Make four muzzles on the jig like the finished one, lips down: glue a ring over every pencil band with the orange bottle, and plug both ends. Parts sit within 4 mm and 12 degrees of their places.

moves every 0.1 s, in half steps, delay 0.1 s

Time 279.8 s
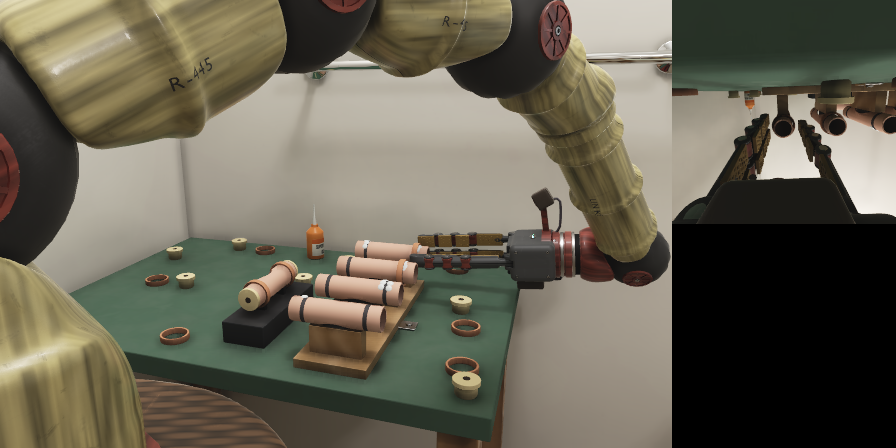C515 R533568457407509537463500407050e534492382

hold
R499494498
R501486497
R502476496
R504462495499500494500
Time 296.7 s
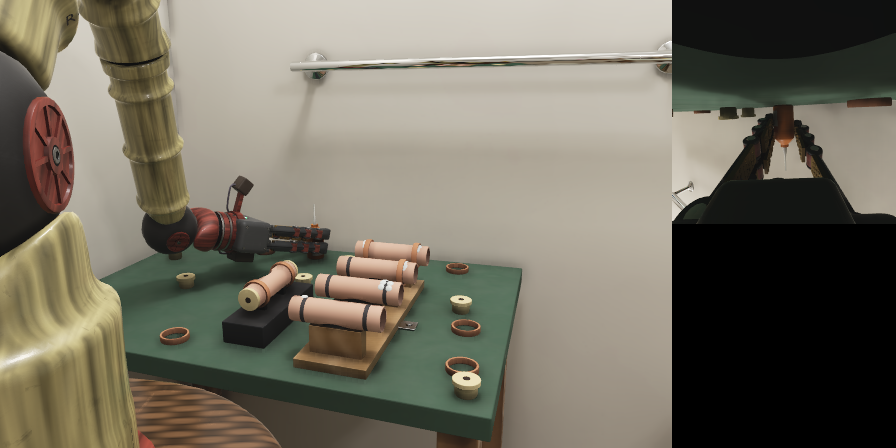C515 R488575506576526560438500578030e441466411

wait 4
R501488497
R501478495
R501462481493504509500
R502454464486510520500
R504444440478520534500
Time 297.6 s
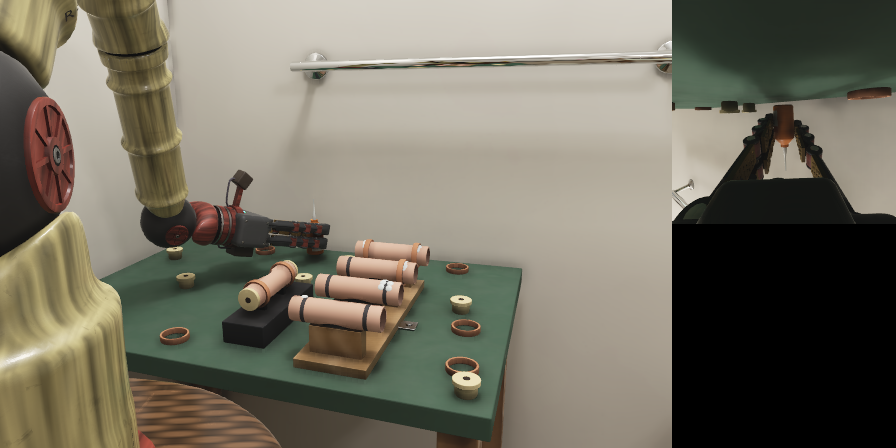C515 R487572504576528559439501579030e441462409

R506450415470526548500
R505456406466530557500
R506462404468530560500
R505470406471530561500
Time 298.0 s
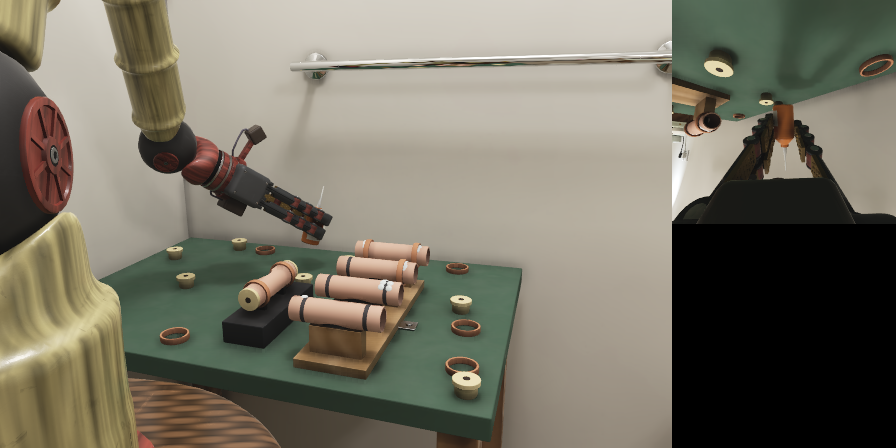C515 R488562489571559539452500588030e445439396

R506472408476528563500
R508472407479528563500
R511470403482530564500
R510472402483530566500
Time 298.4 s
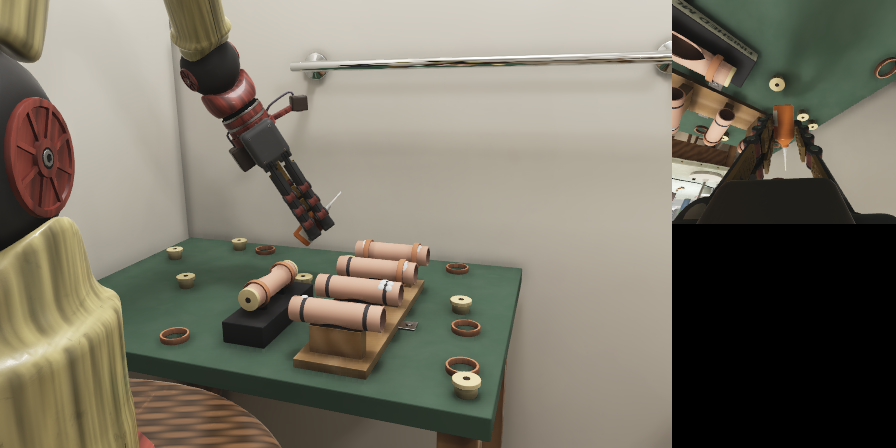C515 R489557470544589514470499596030e455423384

R512474398485530569500
R512476393490530573500
R512476393496530572500
R511476396498530568500
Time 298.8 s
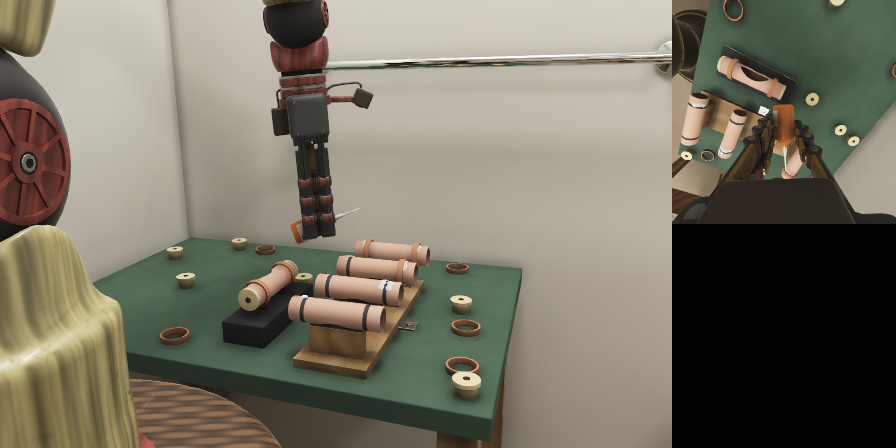C515 R491552449500600500491500600030e468415372

R509480397502528566500
R508484398503528565500
R506484399507528563500
R506484399510526561500
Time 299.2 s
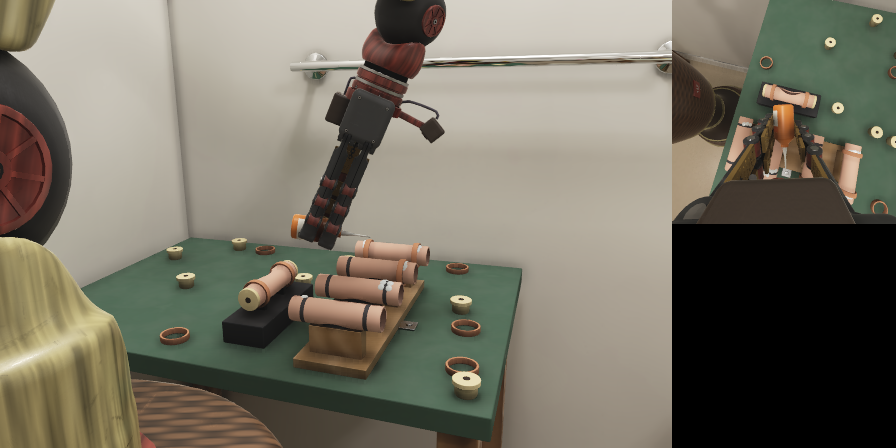C515 R494548429456589506512499599030e482414362

R505490402514524559500
R502496408515524554500
R500504426514520543500
R499514447509514532500
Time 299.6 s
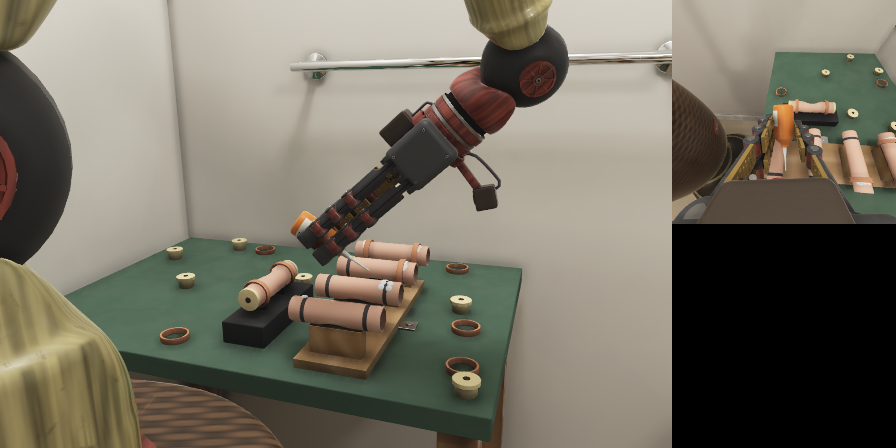C515 R495546410427563524531499595030e498418354

R497518471506506518500
R496518486
R497508495
R498502497498500501500
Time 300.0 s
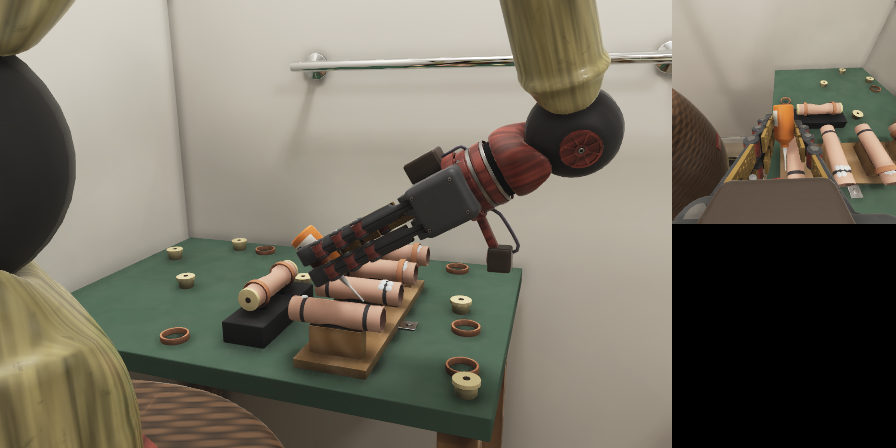C515 R495550403420550532537499593030e507424352

hold
hold
hold
hold
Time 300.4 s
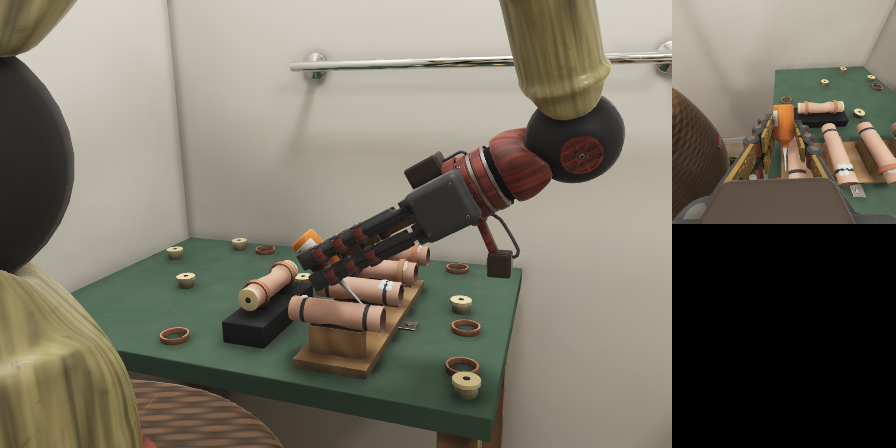C515 R495550402420550532537500593030e508425352

R495496499
hold
hold
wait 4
R500502500
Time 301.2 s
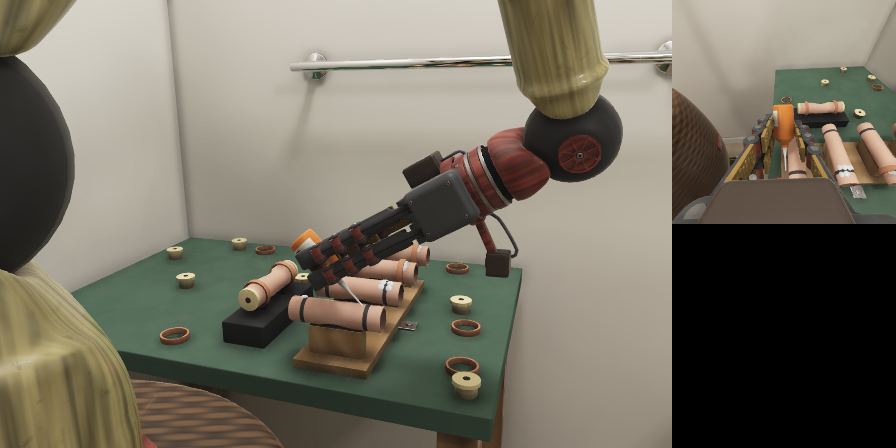C515 R495550402420550532537500593030e508425352

R502506503
R505508509
R506504510
R504498511
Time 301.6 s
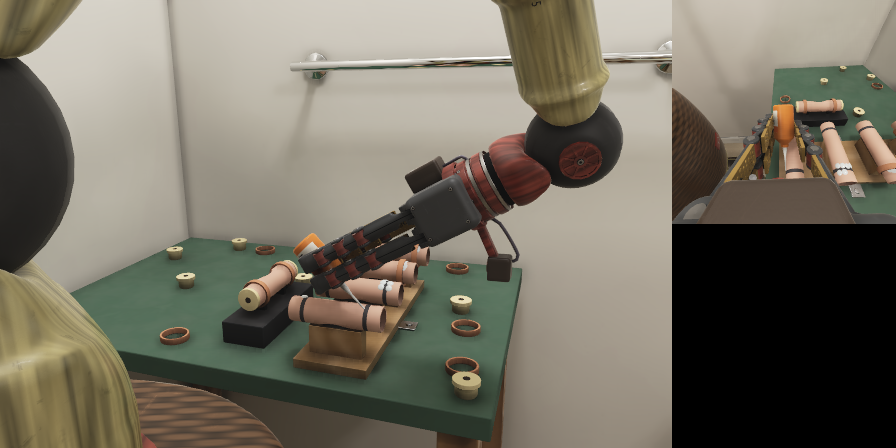C515 R496552404419550532537500593030e509426353

R503492512
R503492512
R504494514
R505500513
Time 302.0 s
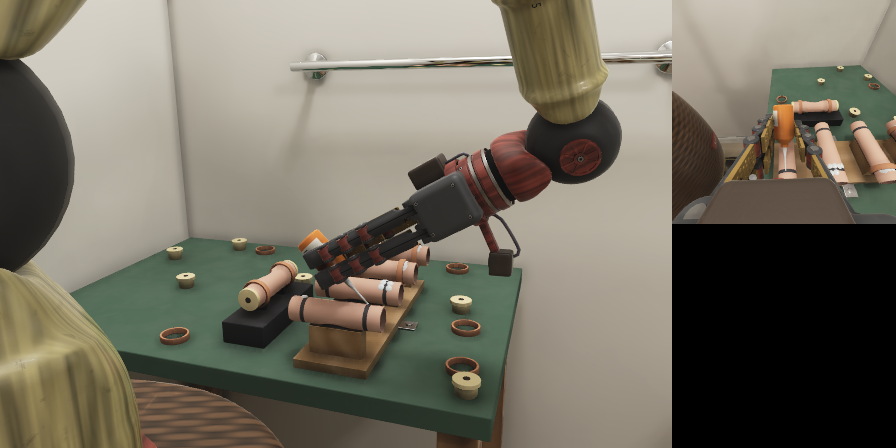C515 R497552407419550532537500593030e509426355

R505502513
R506500518
R509496527
R518496547
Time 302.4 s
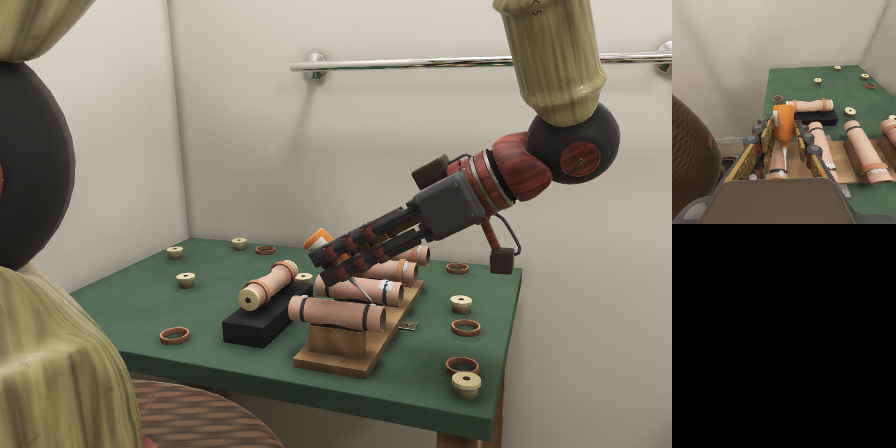C515 R499552411419550532537500593030e510428357

R525498562
R523498556
R515498538502502499500
R508492521
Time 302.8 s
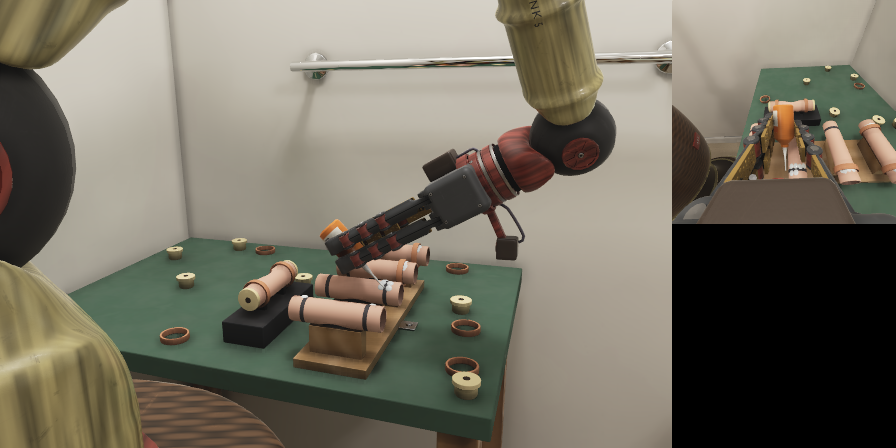C515 R503553422419550531537501593030e511432362

R504490514
R504490511
R505496513
R505500513
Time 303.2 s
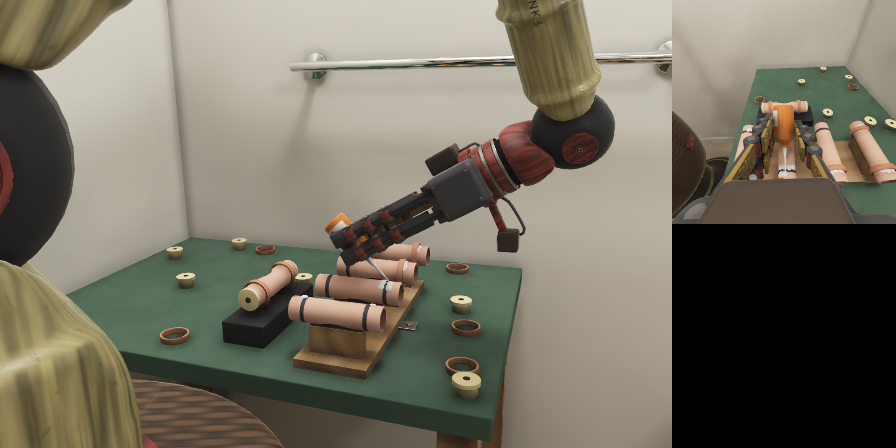C515 R505551425420550532537500593030e511432364

R504504514
R506500518
R508494521
R505480516
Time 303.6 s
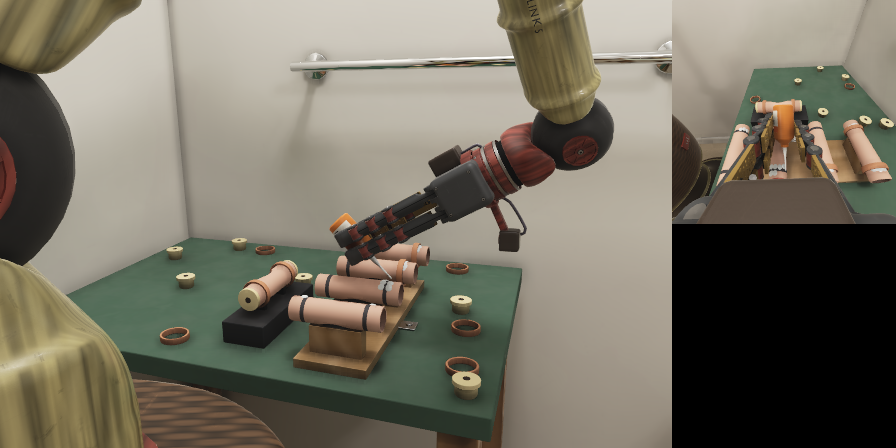C515 R506552429420550532537500593030e512434366

R501470506
R499474498
hold
hold
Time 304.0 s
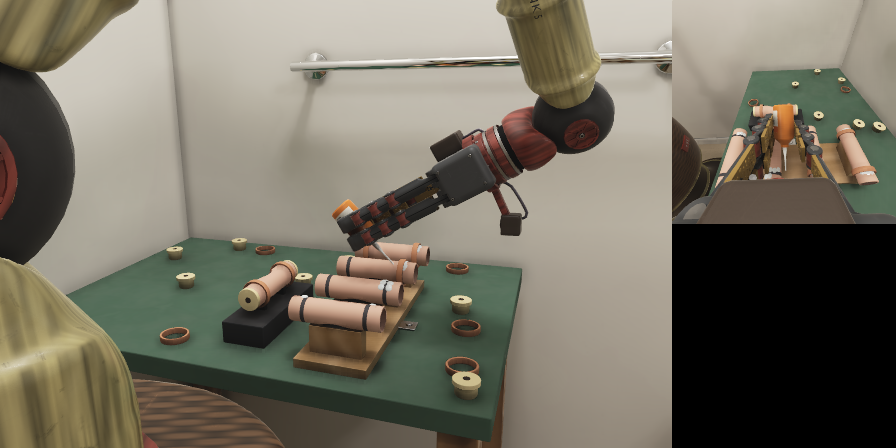C515 R507548431420550532537500593030e511433365

hold
hold
hold
R497490495
R494484490
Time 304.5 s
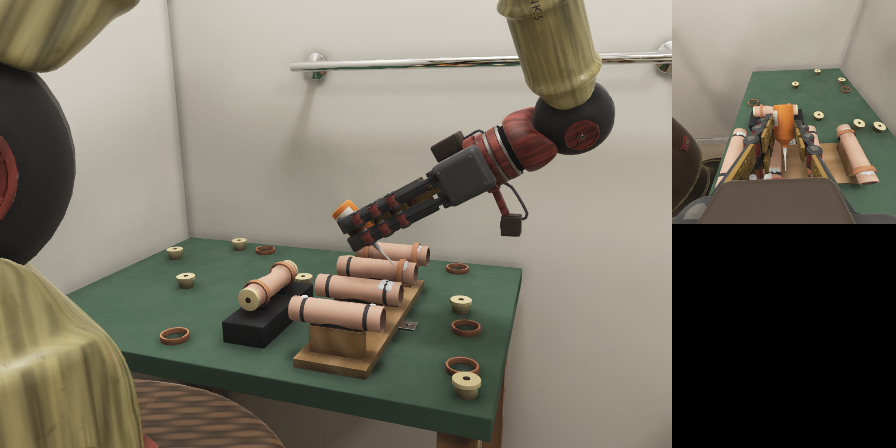C515 R507549431420550532537500593030e511433365

R486486469
R476492447
R469504428
R467514420
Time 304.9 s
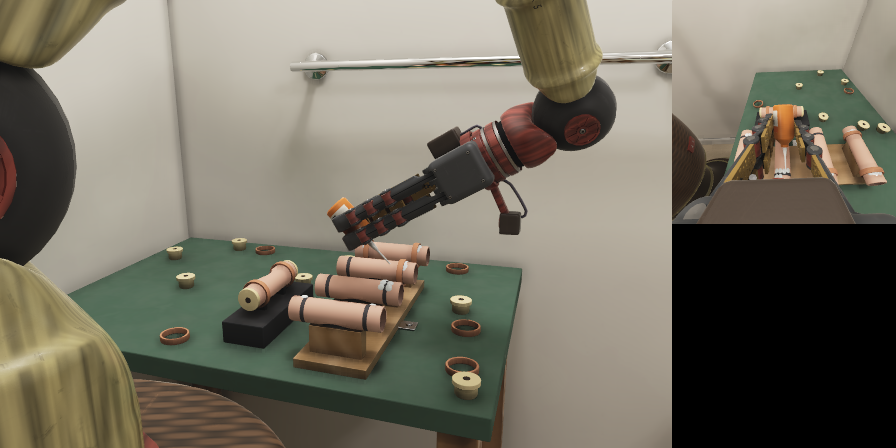C515 R505547425420550533538499593030e509429362

R473518435
R482512457
R491504480
hold
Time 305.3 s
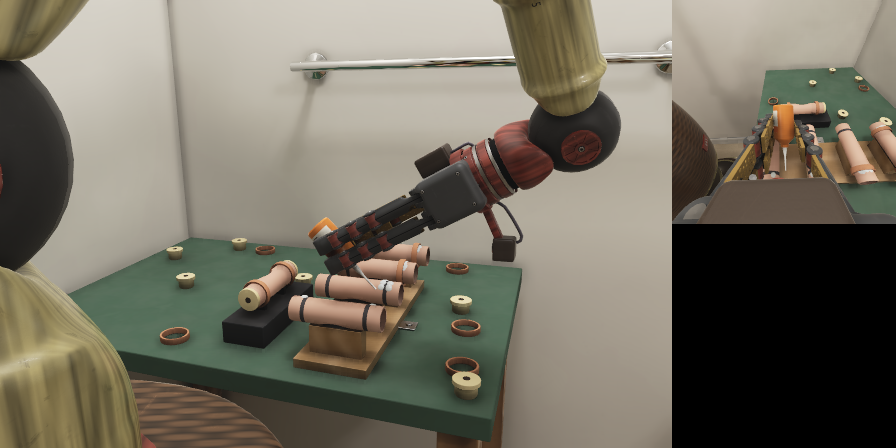C515 R500550413420550533538499593030e509427357

Re511500510
R497496499500498500500
hold
hold
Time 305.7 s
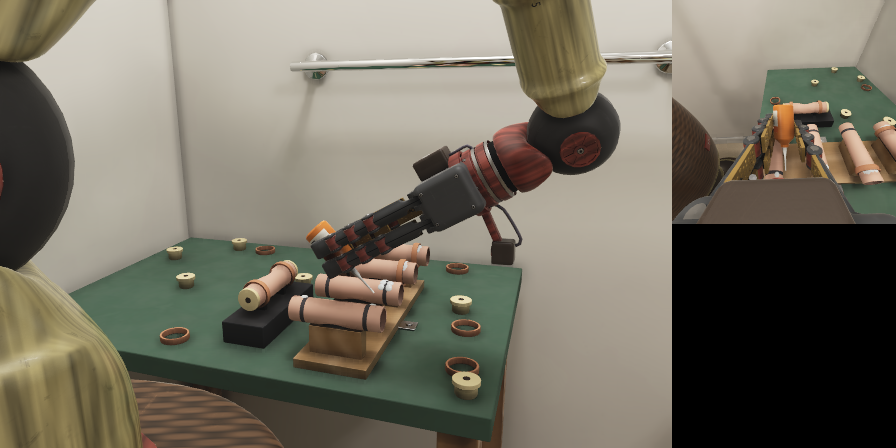C515 R499550412420550532537500593030e509427357

hold
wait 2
R494504494
R491508489
R489510485
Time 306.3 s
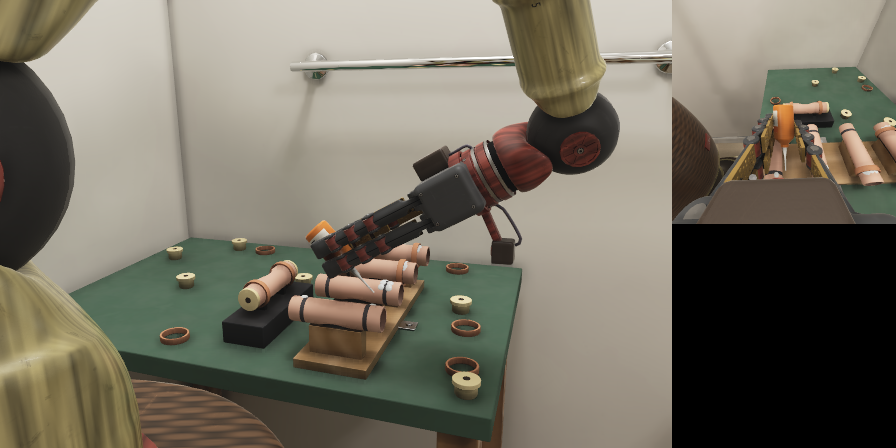C515 R499551412420550532537500593030e509427357

R491506484
R491500484
R493494483
R493492483
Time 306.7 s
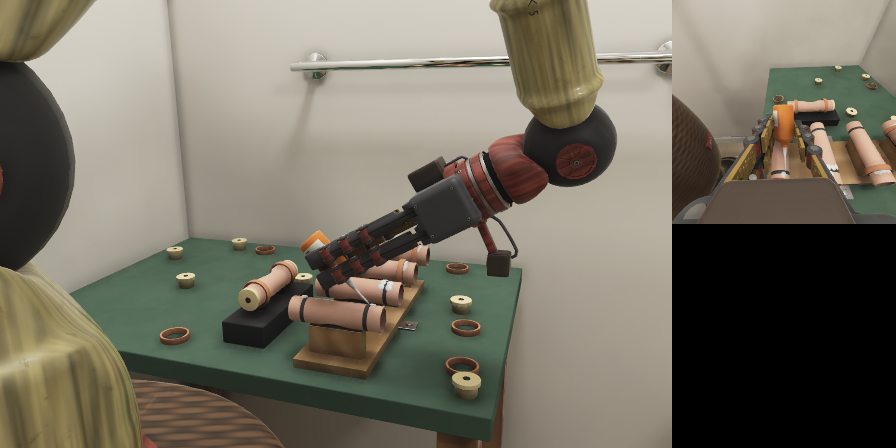C515 R497553409420550532537500593030e510427356

R492496482
R493500483
R493502483
R490498478
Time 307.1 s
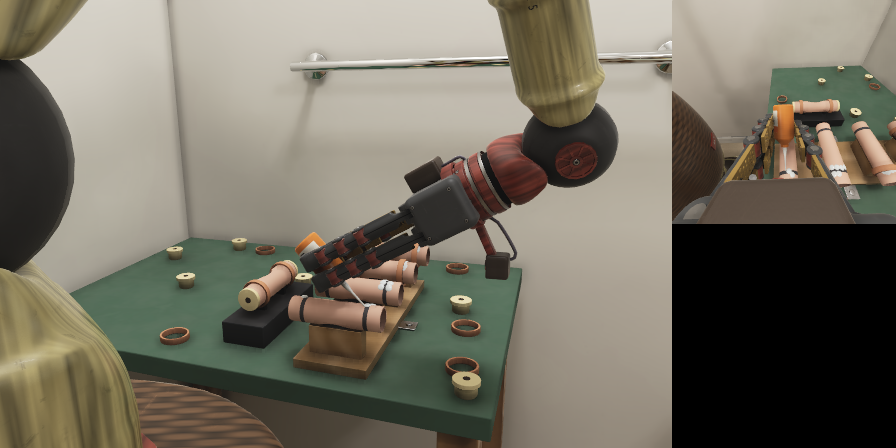C515 R496552406420550532537499593030e509426355

R489492474
R491478480
R495470491
R499476498
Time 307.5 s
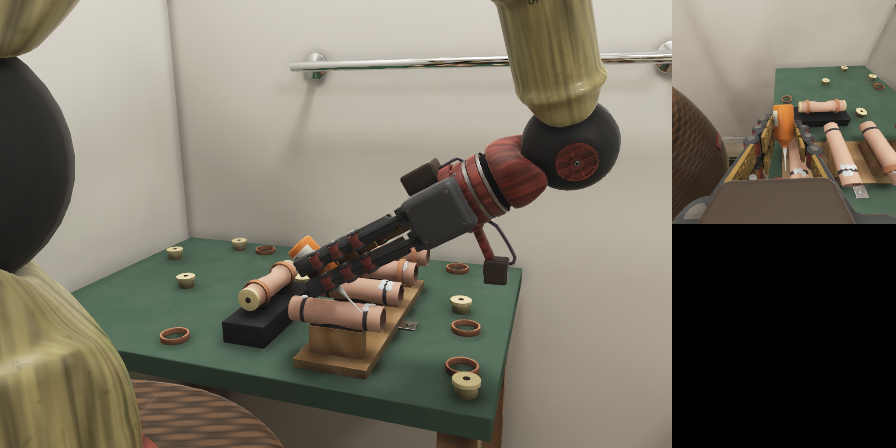C515 R494552402420550532537500593030e508425352

hold
R499496498
hold
hold
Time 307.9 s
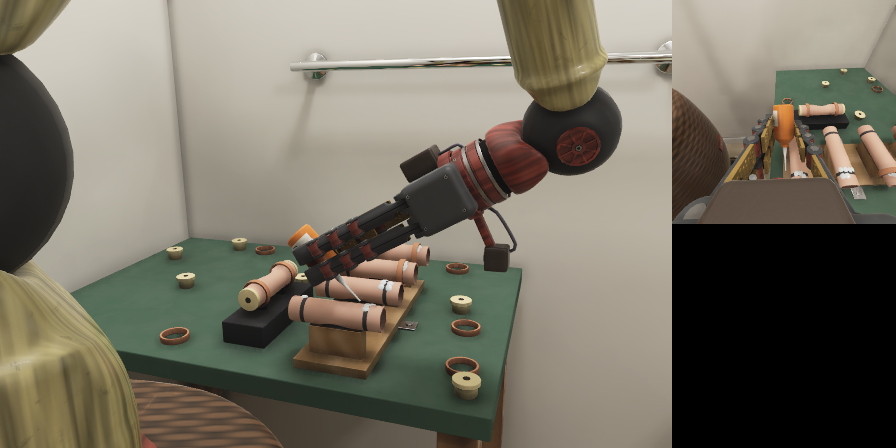C515 R494549402420550532537500593030e506423351

R497490499499500498500
R496482505498498497500
R491476517496492489500
R484478532492488479500
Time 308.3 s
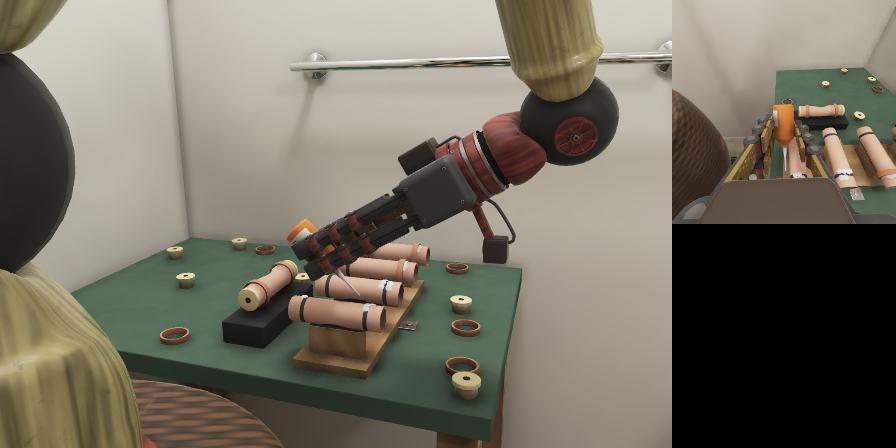C515 R494547402420552531536500593030e505422351

R476486551490480467500
R470494564488476456500
R469500574490472450500
R467504575490472448500
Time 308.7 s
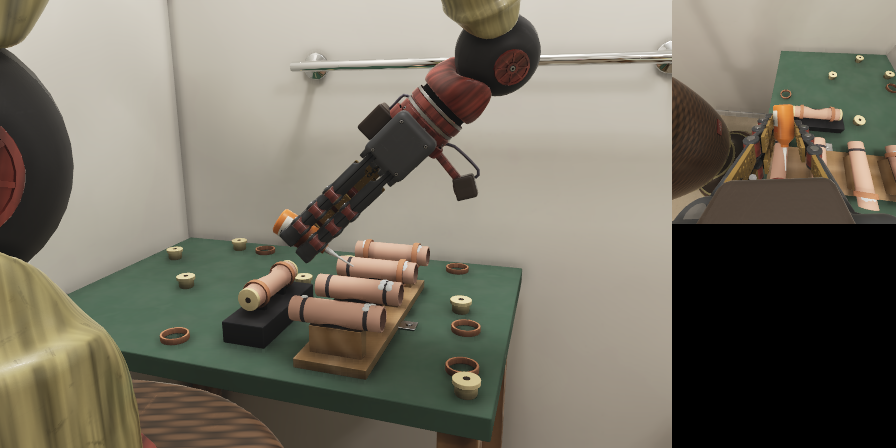C515 R489545414433573515522500598030e491415355

R466506573495472447500
R464508572496472446500
R463510571501470446500
R462508573504470447500
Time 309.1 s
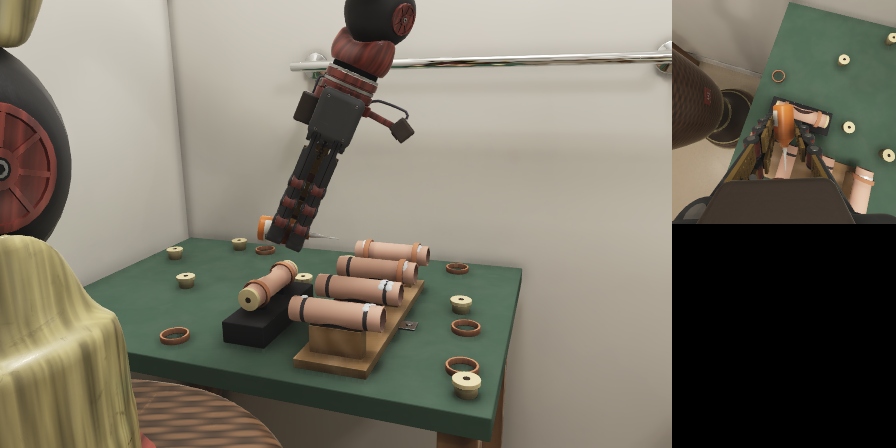C515 R482548429463593499500501600030e475412360

R462510573507470445500
R460512574509470444500
R458516575512468442500
R457518576517468442500
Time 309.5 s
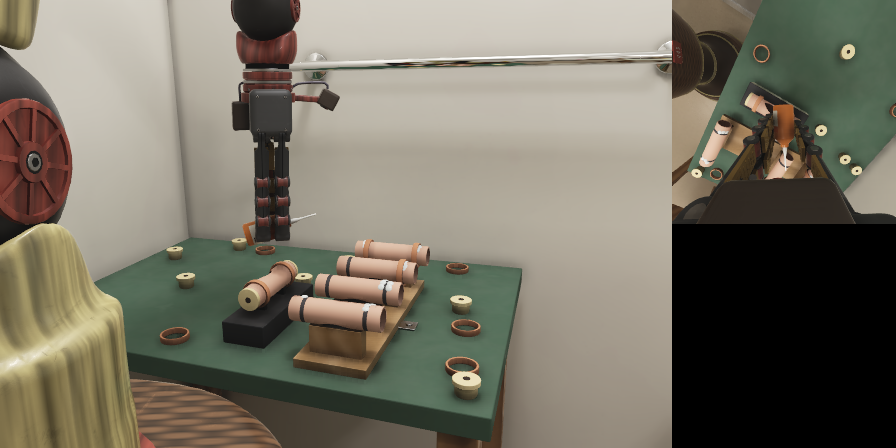C515 R475551445502600500478500598030e461412366

R458520575521466441500
R462518573525466444500
R464522570526468445500
R466524569530468448500
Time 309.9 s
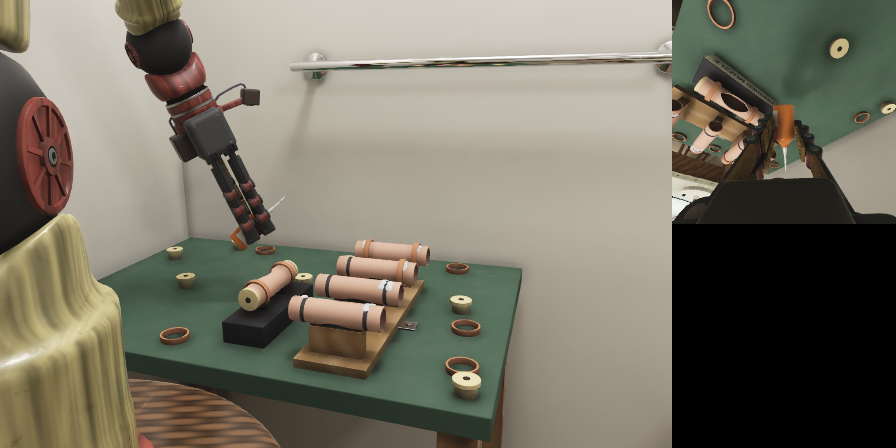C515 R466555461539590519456500590030e447416374

R469526569532466449500
R471526570537466448500
R472528572541466451500
R473532573544466453500
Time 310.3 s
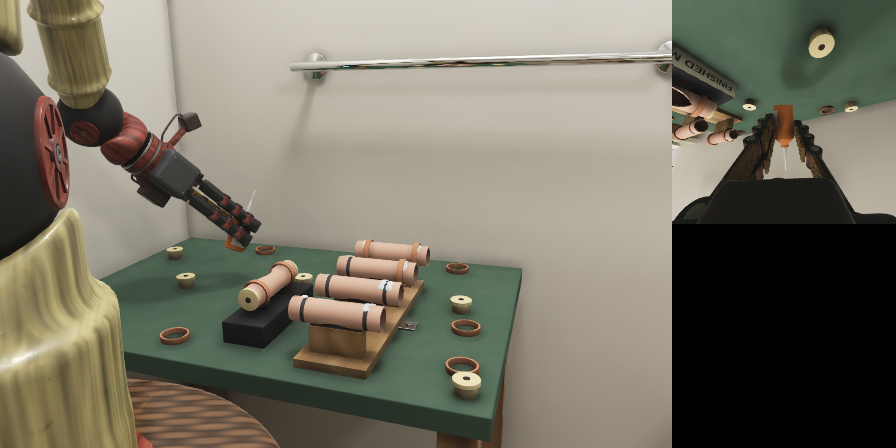C515 R458560476560564549436501577030e434428382

R477534567543466459500
R483542550537472469500
R493542532527482479500
R501538513515490489500
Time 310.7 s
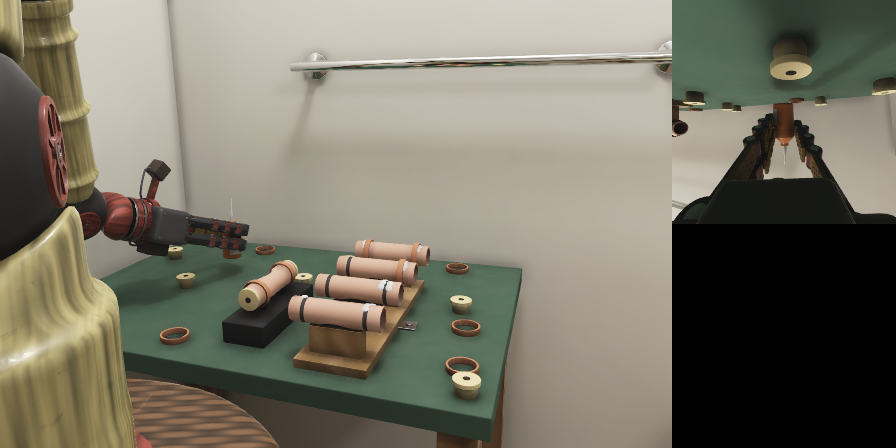C515 R452568489559532575421500562030e426449393

R506528503506496494500
R509516495
R507506496
R505500497
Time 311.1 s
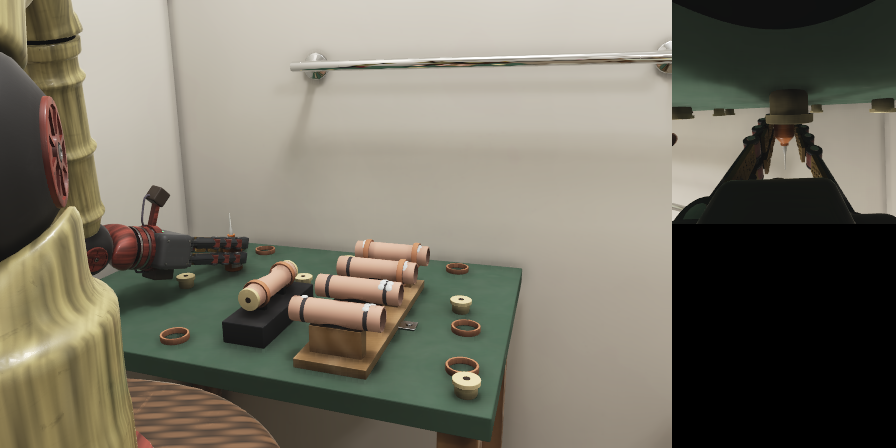C515 R452574491557526578420501559030e425459398

hold
hold
R503498498500500500522
hold
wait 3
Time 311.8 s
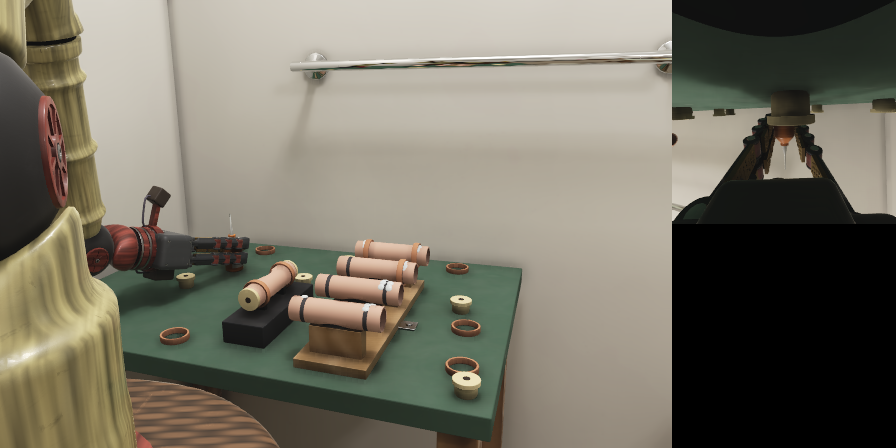C515 R452574491557526578420500559030e425459398

hold
hold
hold
hold
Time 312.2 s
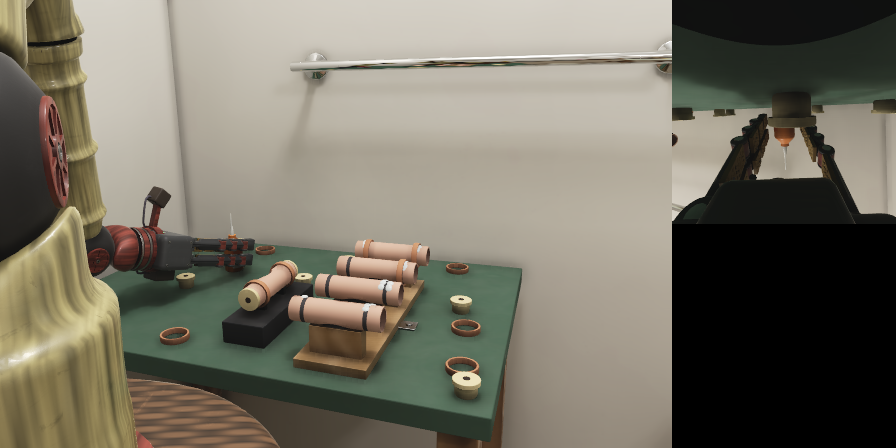C515 R453574491558526577420501559052e425459398

hold
hold
hold
R505498497
hold
hold
hold
R502496499500500500476
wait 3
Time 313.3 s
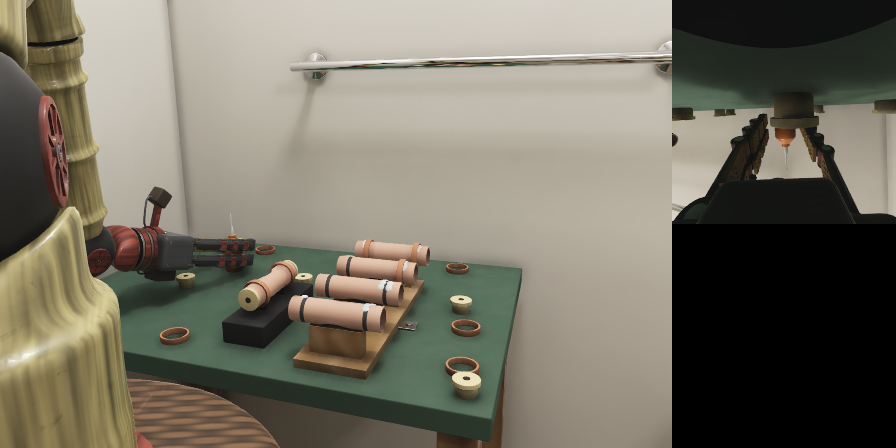C515 R453574491558526578420501559052e425459398

hold
hold
hold
hold
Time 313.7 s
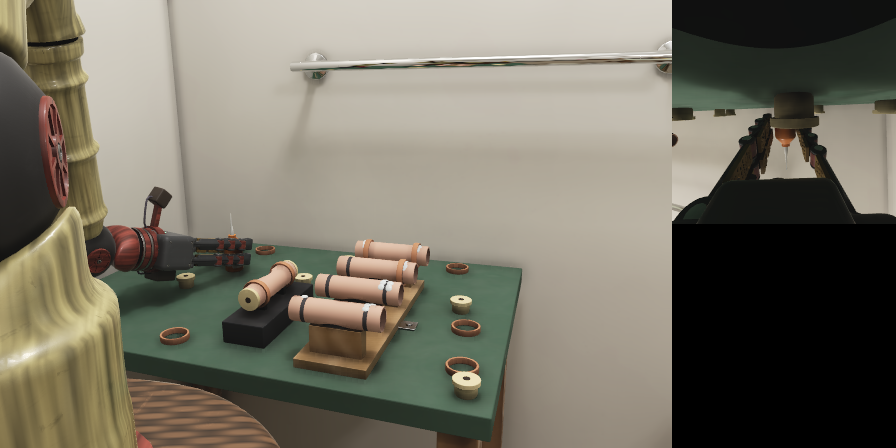C515 R453574491558526578420501559033e425459398

hold
hold
R503496498500500500497
hold
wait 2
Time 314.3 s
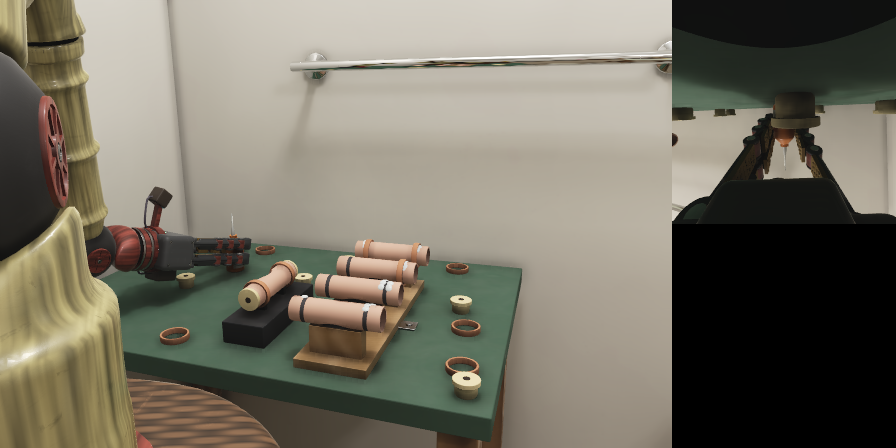C515 R453574491558526577420501559030e426459398

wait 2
R501494497
R501486497
R502474496499502503500
R508460490492508507500
R518452480481514516500
